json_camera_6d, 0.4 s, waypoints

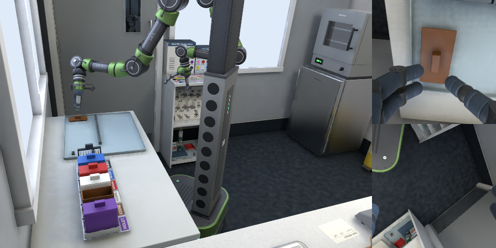R -63 -242 1954, -45 82 36, -89 -44 -13, 126, tips 0 -75 146, 12 74 147, -12 74 147. L -599 -93 1662, -21 89 41, 32 46 -83, 24, tips 0 21 145, 12 -20 146, -12 -20 147. Base. Camera 746, 7 -90 -43
{"right": {"position": [-0.063, -0.242, 1.954], "rotation": [-0.054, 0.377, -0.925, -0.889, -0.440, -0.127], "gripper": 0.126, "thumb": [0.000, -0.075, 0.146], "index": [0.012, 0.074, 0.147], "middle": [-0.012, 0.074, 0.147]}, "left": {"position": [-0.599, -0.093, 1.662], "rotation": [0.923, 0.040, 0.382, 0.322, 0.463, -0.826], "gripper": 0.024, "thumb": [0.000, 0.021, 0.145], "index": [0.012, -0.020, 0.146], "middle": [-0.012, -0.020, 0.147]}, "base": [0.000, 0.000, 0.000]}

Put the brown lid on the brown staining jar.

{"right": {"position": [-0.063, -0.241, 1.954], "rotation": [-0.054, 0.377, -0.925, -0.889, -0.441, -0.128], "gripper": 0.126, "thumb": [0.000, -0.075, 0.146], "index": [0.012, 0.074, 0.147], "middle": [-0.012, 0.074, 0.147]}, "left": {"position": [-0.604, -0.051, 1.681], "rotation": [0.923, 0.045, 0.383, 0.319, 0.469, -0.824], "gripper": 0.024, "thumb": [0.000, 0.021, 0.145], "index": [0.012, -0.018, 0.146], "middle": [-0.012, -0.018, 0.147]}, "base": [0.000, 0.000, 0.000]}
